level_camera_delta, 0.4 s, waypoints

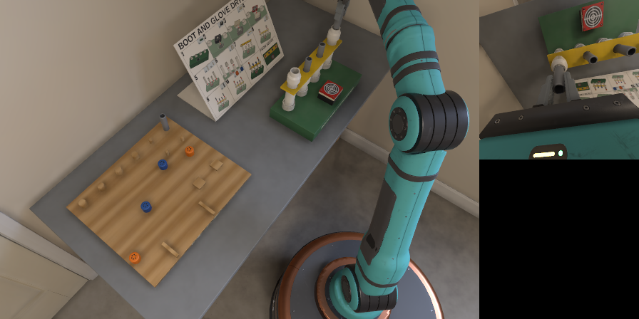R 326 716 953, 0 100 0, -61 0 -79, 20. Base. Camera 989, 0 87 50, 100 0 0

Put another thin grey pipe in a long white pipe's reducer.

R499520501500500500490 B500500500
